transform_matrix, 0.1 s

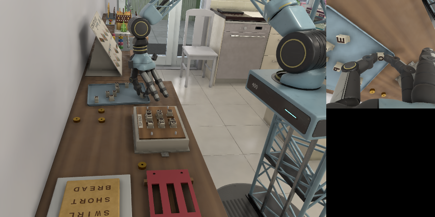R 544 -329 40, -7 9 -99, -56 82 11, 14, tips 0 -20 175, 30 114 166, 0 18 178, -30 118 162. Base. Camera 728 715 545, -23 -84 -48, -97 23 7
matrix: -0.823 -0.564 -0.066 0.544 -0.568 0.818 0.093 -0.329 0.002 0.114 -0.993 0.040; gripper: 0.014; thumb: 0.000 -0.020 0.175; index: 0.030 0.114 0.166; middle: 0.000 0.018 0.178; ring: -0.030 0.118 0.162
base: 0.000 0.000 0.000

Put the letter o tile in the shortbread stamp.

matrix: -0.847 -0.528 -0.062 0.543 -0.531 0.842 0.096 -0.323 0.002 0.114 -0.993 0.072; gripper: 0.000; thumb: 0.000 -0.016 0.174; middle: 0.000 0.012 0.176; ring: -0.030 0.110 0.168
